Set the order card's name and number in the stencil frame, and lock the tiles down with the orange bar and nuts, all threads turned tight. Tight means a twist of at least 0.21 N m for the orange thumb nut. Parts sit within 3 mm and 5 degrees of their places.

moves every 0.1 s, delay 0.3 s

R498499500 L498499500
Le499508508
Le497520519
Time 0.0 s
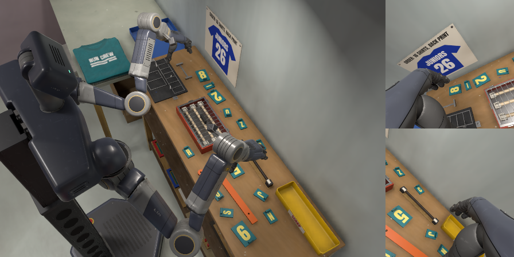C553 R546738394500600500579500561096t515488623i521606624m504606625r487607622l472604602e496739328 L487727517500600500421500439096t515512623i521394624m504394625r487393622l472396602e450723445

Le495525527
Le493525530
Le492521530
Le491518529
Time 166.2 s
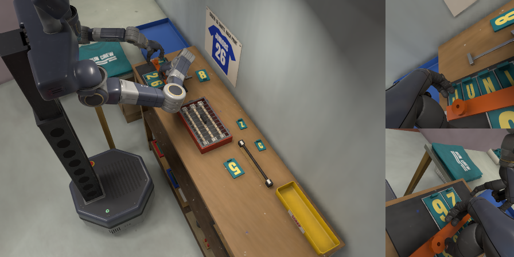C553 R469798551500600501420499560027t505534621i524576625m506577625r490540566l479539559e481735463 L451799596500600500423500436061t522500623i524424626m506424626r490460566l479461560e355762599

R513506503t511492501e500498511 Lt499499500
Rt502504500e500499506
Rt498508499 L499500501
R498499499
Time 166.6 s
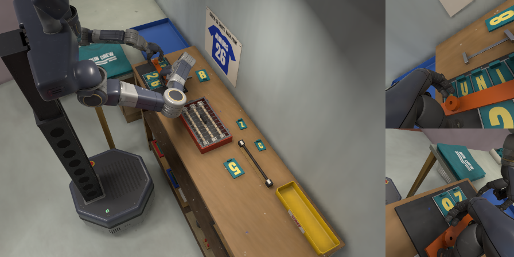C553 R471799545501600500420500560050t515511625i524576625m506577625r490540566l479539559e482736458 L451800591500600500424500436045t516483624i524424626m506424626r490460566l479461560e356763598

Rt498504500
hold
L500500498
L500500498
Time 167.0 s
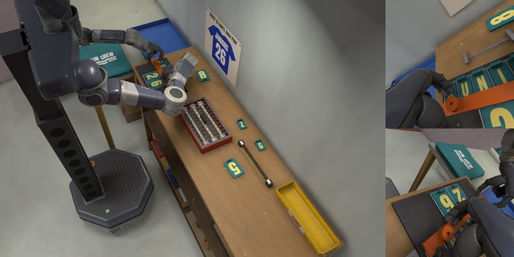C553 R473800547500600500420500560045t516516624i524576625m506577625r490540566l479539559e482735460 L451800592500600500424500435045t515483625i524424626m506424626r490460566l479461560e356763598

L500499498
hold
hold
hold
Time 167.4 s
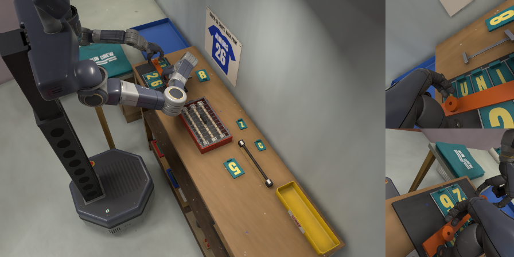C553 R473800547500600500420500560044t515517625i524576625m506577625r490540566l479539559e482735460 L451800592500600500424500435045t515483625i524424626m506424626r490460566l479461560e356763598

R495498503 L504498504
R489498506 L508496509
R485498502 L505497513
R482499496 L500498516
R480500500 L504498517t499496500
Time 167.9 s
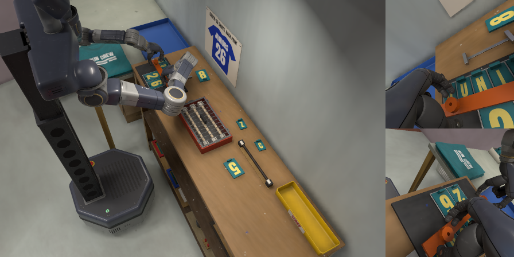C553 R472800547500600500420500560044t515517625i524576625m506577625r490540566l479539559e482735460 L452800593500600500424500435045t515483625i524424626m506424626r490460566l479461560e357763598

R481500508t502507499 L511499514t499493500e510493508
R489500516t501509499 L516500506t501490500
R499500519t498509499e498496520 L518500497t504489499
R510500515t495507499 L515500487t507490499
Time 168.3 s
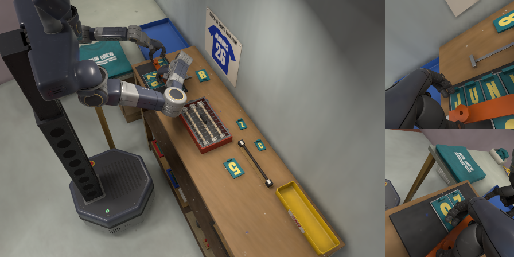C553 R466799548501600500420501560050t515511625i524576625m506577625r490540566l479539559e482736459 L454799599500600500424500435051t514490625i524424626m506424626r490460566l479461560e358761600

R517500508t494502499 L507500480t509495500
R518499497t496499500 L496500478t508501501
R515499488t497496501 L487500481t506505501
R507499482t499494501 L481500491t503509501
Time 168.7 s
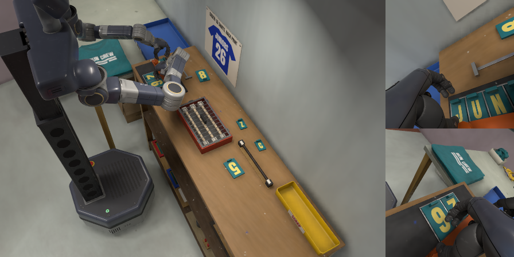C553 R464799555500600500420501560039t517522624i524576625m506577625r490540566l479539559e481735466 L460799599500600500423500436038t510477623i524424626m506424626r490460566l479461560e364760602

R499500480t501492501 L480500501t499512501
R490500483t505492501e502500485 L485500511t495512501e484497502
R482500489t508495501e502499490 L491500518t492510501e490494505
R479500499t509500501 L501500519t491503501e499494506
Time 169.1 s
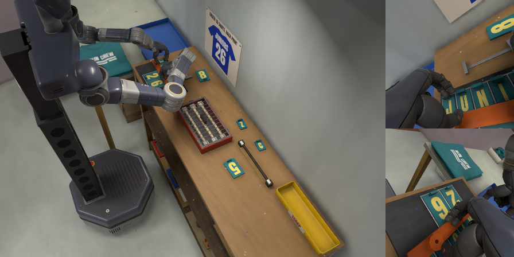C553 R471799552501600500420500560038t510523623i524576625m506577625r490540566l479539559e481735464 L457799593500600500424500436035t523474623i524424626m506424626r490460566l479461560e362762599

R481500509t507504501 L510500516t490496500e509495506
R489500516t504507500 L516501508t491490500
R499500519t500507500 L518500499t496485500
R509500515t496507500 L515500488t503484500
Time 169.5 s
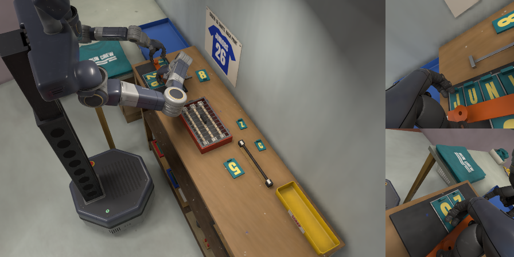C553 R466799547501600500420501560051t515510624i524576625m506577625r490540566l479539559e482735460 L454799598500600500424500435056t520494625i524424626m506424626r490460566l479461560e358761600

R517500509t490508500 L508500481t509486500
R521500501 L498501478t514492500
R521501490t487498500i500497500m501497500 L489501479t514500501
R517502477t494497500i500498500m501498500e503500485 L483501488t512509502e486503497
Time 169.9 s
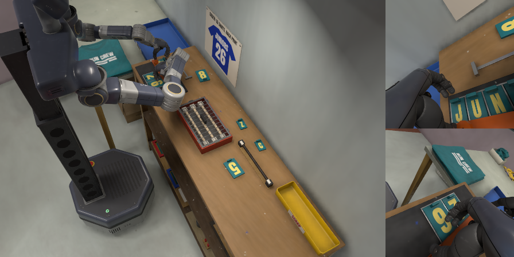C553 R463799554500600499420501560046t530515624i524576625m506577625r490540566l479539559e481736466 L460799599500600501424500436045t502484623i524424626m506424626r490460566l479461560e364760602

R514503470t497487502i500498500m500497500e504500478 L480501497t507517504
R507503476t503482503 L483500505t504525506
Rt506474505 L488500510t497532506
Rt509470506 L497501511t493538506
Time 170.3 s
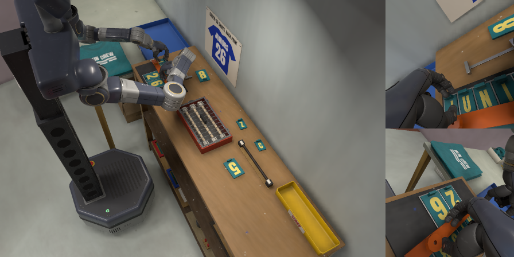C553 R471799553500600501420500560024t511535621i524574625m507575625r490540566l479539559e481736464 L458799595501600501424501436022t518461619i524424626m506424626r490460566l479461560e362762600

Rt511467506 L506502508t491541505
Rt514465505 L512502500t489539502
Rt516464504 L516502490t490531499
Rt514484501 L513501481
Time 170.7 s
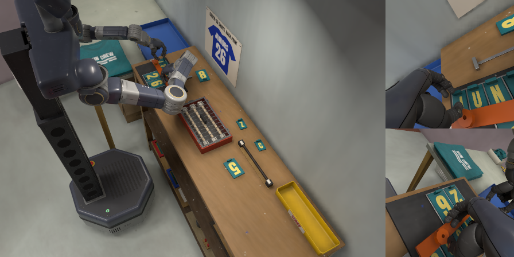C553 R472799549500600502419499559021t504537619i524573625m506573625r490540566l479539559e482735461 L455798600501600500424501435027t527466621i524424626m506424626r490460566l479461560e358761601

Rt501509500 L505501476t504513499e510502498
Rt496516500 L495501475t513510500e501504496
Rt495514499 L488500476t522509502e495506495
L485499482t527504503e489506495
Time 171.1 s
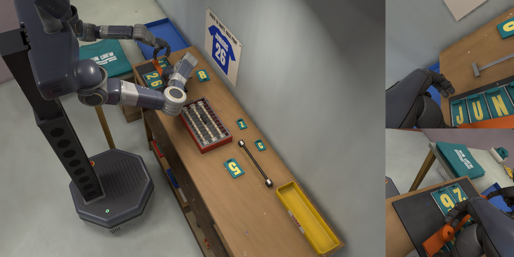C553 R473800546500600500420500560055t519503625i524573625m506573625r490540566l479539559e482736459 L460799600500600501424500435054t500493623i524424626m506424626r490460566l479461560e364760601

R501499497 L483500498t515491502e484503496
Rt500501500 L482501508t501485501e480499498
L483500510t496485501
L491501498t496489500
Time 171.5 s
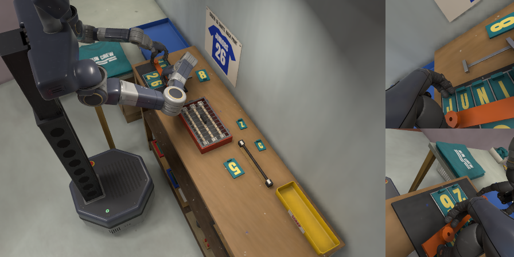C553 R472800546501600500420500560039t515519624i524573625m506573625r490540566l479539559e482736459 L456799593500600500423500436062t515501624i524424626m506424626r490460566l479461560e361762600

L500502485
L502501486
L501500493
Lt499500500
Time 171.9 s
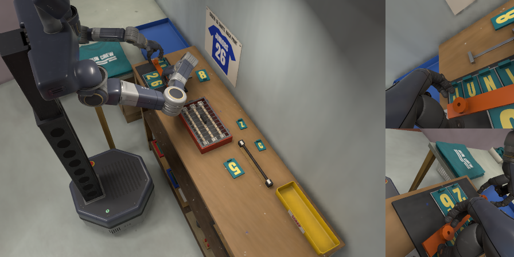C553 R473800547500600500420500560038t515520624i524573625m506573625r490540566l479539559e482736460 L450800595500600500424500435046t516485625i524424626m506424626r490460566l479461560e355762599

hold
hold
hold
L499499500
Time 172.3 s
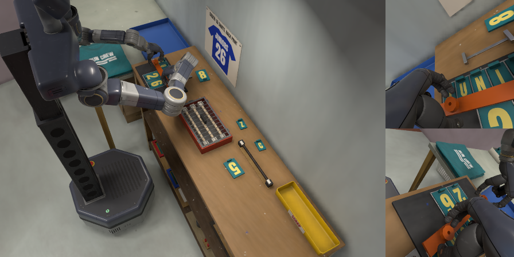C553 R473800547500600500420500560038t515520624i524573625m506573625r490540566l479539559e482736460 L451800592500600500424500435044t515483625i524424626m506424626r490460566l479461560e356763598

hold
hold
hold
L504497503
L509496508
